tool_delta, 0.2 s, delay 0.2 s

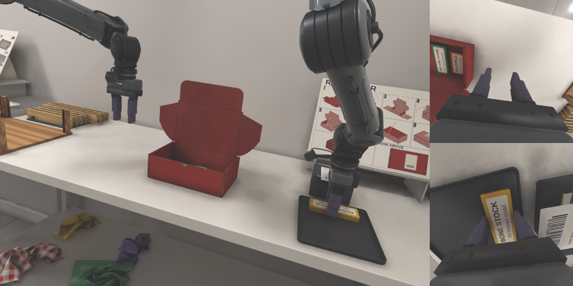R 374 376 703, 3 100 7, 33 -8 94, 52. L -260 229 868, 0 100 0, -95 0 32, 43. Base. Camera 398, 3 31 95, 99 -11 0

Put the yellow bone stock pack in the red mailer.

R500499490500500500490 L500500500 B500500500
